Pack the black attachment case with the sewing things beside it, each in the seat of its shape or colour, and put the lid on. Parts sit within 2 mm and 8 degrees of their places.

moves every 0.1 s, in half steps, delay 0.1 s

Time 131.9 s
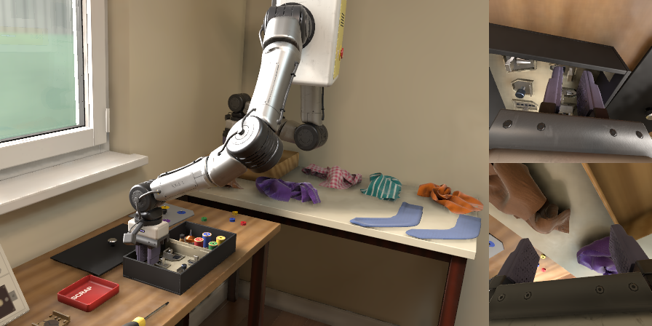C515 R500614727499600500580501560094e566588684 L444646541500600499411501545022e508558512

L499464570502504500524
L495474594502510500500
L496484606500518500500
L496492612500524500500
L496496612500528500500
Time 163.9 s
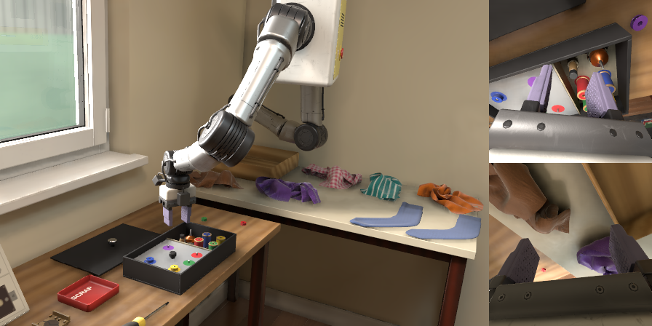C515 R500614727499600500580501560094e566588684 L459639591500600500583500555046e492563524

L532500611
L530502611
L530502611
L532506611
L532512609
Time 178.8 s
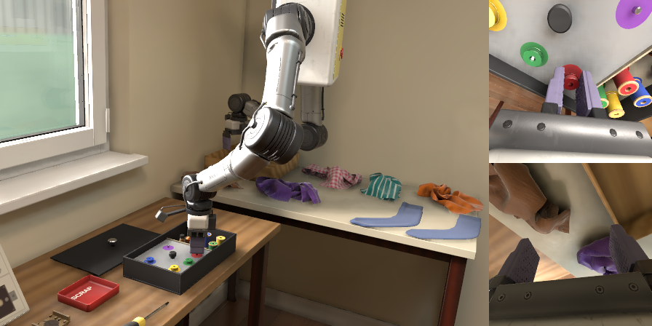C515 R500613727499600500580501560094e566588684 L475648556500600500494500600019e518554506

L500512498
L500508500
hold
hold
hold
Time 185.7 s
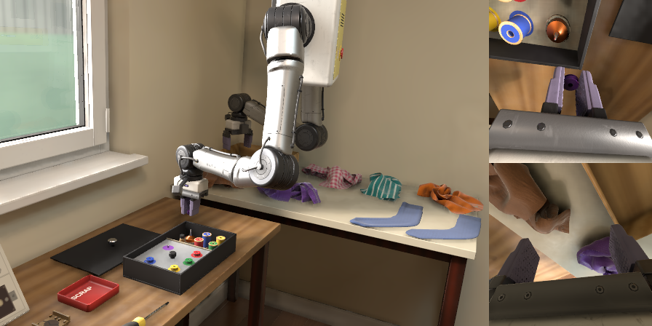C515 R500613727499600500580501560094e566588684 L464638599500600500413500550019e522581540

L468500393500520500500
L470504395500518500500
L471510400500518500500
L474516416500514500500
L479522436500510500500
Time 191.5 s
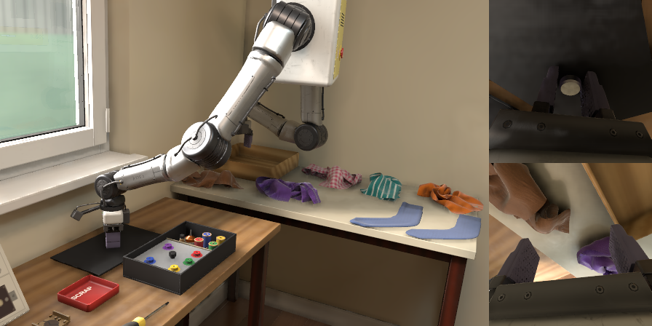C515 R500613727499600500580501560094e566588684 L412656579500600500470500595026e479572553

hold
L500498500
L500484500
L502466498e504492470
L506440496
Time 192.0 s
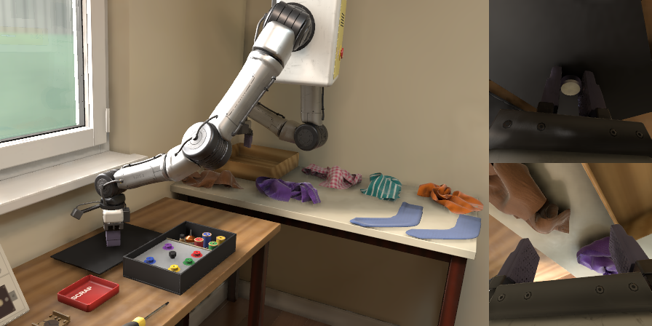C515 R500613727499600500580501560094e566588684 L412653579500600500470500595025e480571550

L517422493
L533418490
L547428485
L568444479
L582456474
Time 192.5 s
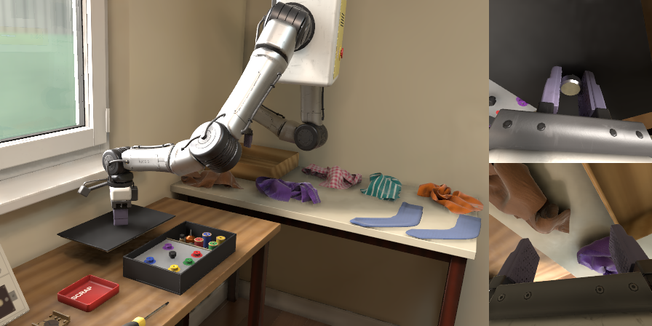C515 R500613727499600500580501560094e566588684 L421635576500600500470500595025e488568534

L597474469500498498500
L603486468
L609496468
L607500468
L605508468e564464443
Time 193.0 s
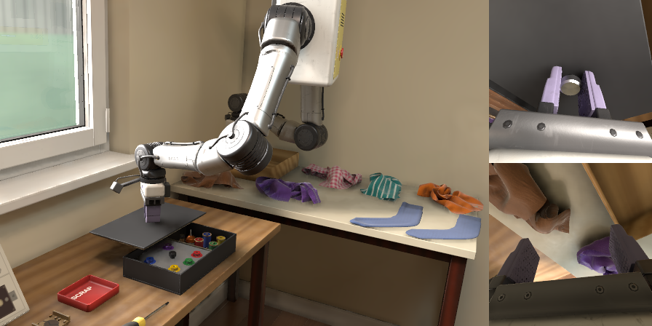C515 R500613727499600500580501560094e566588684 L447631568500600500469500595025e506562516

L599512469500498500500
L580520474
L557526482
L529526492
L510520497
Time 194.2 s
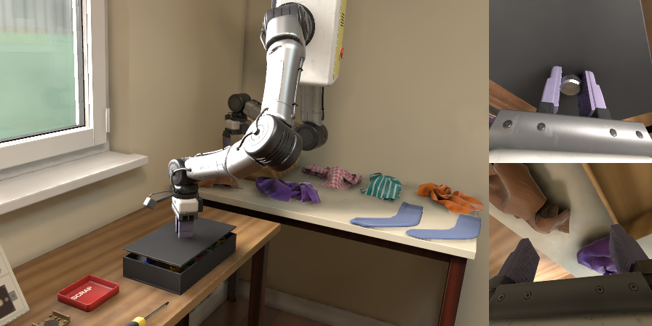C515 R500613727499600500580501560094e566588684 L465638562500600500468500595025e518558510

L500510502508500505500
L500512500
L502510496
L503504492
L501502492498500500500
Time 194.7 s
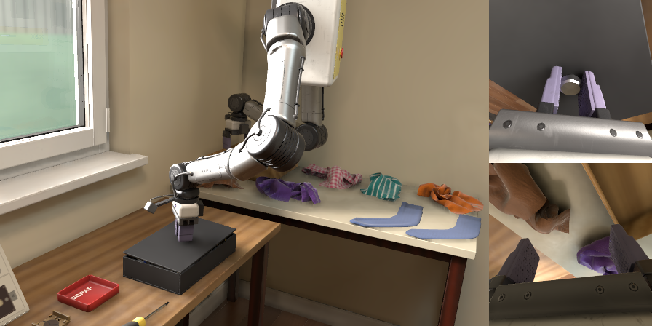C515 R500613727499600500580501560094e566588684 L465641562498600505468495595025e519558509

L500506496496500498500
L500508498494500498500
L498508500496500498500
L498506500496500498500
L498504502
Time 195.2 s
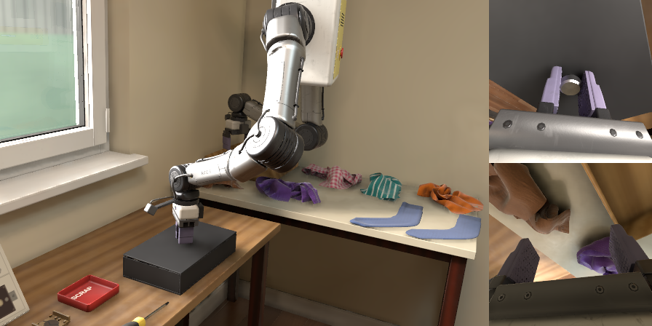C515 R500613727499600500580501560094e566588684 L466643562499600501468499595025e518560511

L498502502498500498500
hold
hold
hold
L500502500500500500517
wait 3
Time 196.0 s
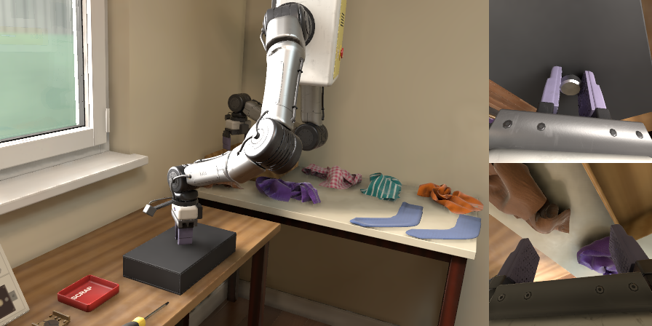C515 R500614727499600500580501560094e566588684 L465643562500600500468500595025e518560512

hold
hold
hold
hold
L500496500
L500486500
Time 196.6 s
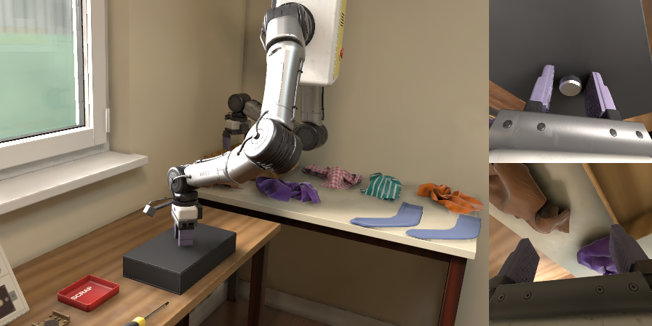C515 R500613727499600500580501560094e566588684 L465643562500600500468500595042e518560512

L500474500500500500540
L500452500500500500540
L502434502500500500540
L507418509500500502540
L517414519500500500540
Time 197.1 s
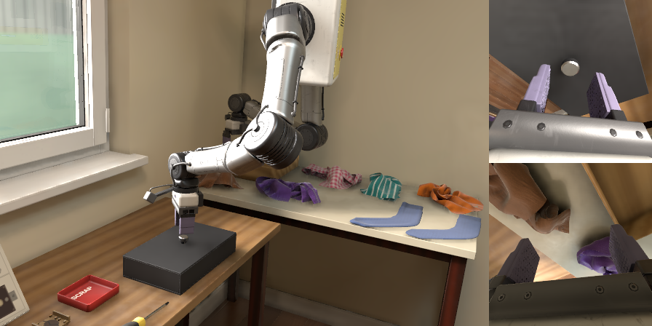C515 R500614727499600500580501560094e566588684 L466630563500600500468500595060e517554507

L529424536500500500534
L539440547
L542464551
L537478545
L526490530
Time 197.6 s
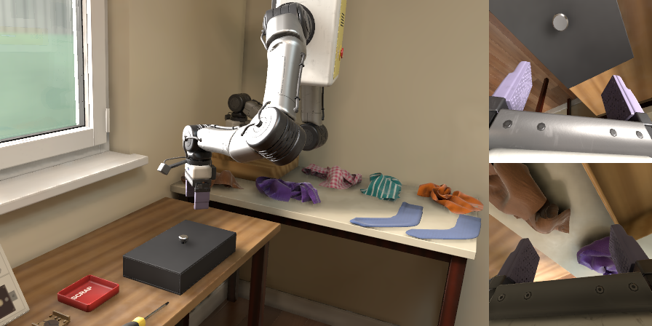C515 R500614727499600500580501560094e566588684 L475616573500600500468500595094e519554506

L515496517
hold
L502500502
hold
hold
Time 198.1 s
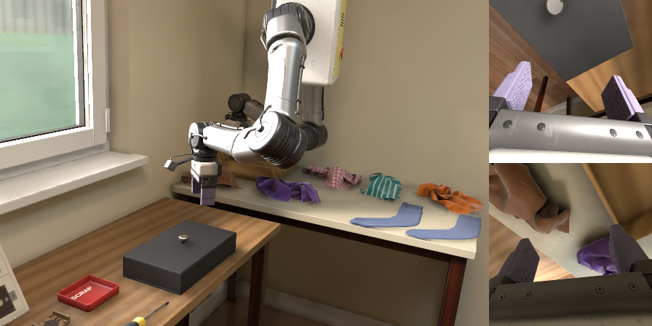C515 R500613727499600500580501560094e566588684 L477616575500600500468500595094e520556507

hold
hold
hold
hold
hold
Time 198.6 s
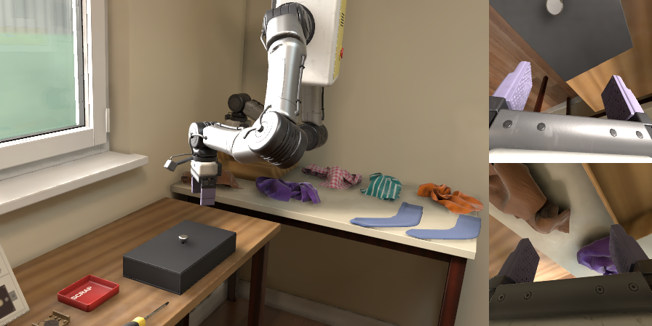C515 R500613727499600500580501560094e566588684 L476616575500600500468500595094e520556507

done
